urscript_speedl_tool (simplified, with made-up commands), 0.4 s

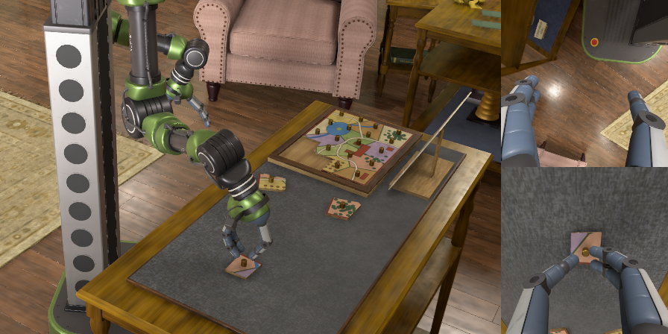R 48 977 1257, 0 100 0, -91 0 42, 15, tips 0 -17 145, 12 15 146, -12 15 147. L -141 1087 2023, 16 99 -1, -99 16 4, 126, tips 0 75 145, 12 -74 147, -12 -74 147. Base. Camera 1826, 3 52 85, 100 -6 0

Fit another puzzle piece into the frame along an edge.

right: speedl(in_tool([-0.001, 0.000, 0.027, 0.00, 0.00, 0.00]), a=5)
right: rq_move(229)
right: set_thumb([0.000, 0.006, 0.000])
right: set_index([0.000, -0.006, 0.000])
right: set_middle([0.000, -0.004, 0.000])
left: speedl(in_tool([0.000, 0.000, 0.000, 0.00, 0.00, 0.00]), a=5)
left: rq_move(0)
left: set_thumb([0.000, 0.000, 0.000])
left: set_index([0.000, 0.000, 0.000])
left: set_middle([0.000, 0.000, 0.000])
set_base([0.000, 0.000, 0.000])
